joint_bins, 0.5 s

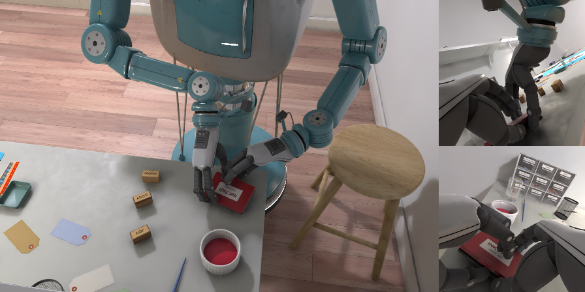R joints 47 2 -86 92 -5 -73 102, 416 138 23, 6 38 -92, 100 -4 5, 60, tips 17 15 124, 21 87 126, 4 92 126. L joints -17 21 -3 112 97 -28 -72, 396 162 39, 43 -51 -75, -71 33 -63, 26, tips 14 -30 123, 21 -70 125, 4 -70 125. Torso joints 233. Camera 901 338 755, -61 -25 -75, -40 92 1

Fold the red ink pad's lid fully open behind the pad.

128 128 128 128 128 128 128 118 128 128 128 128 128 128 128 128 128 130 132 126 132 121 131 139 41 129 132 129 128 128 128 128 128 128 128
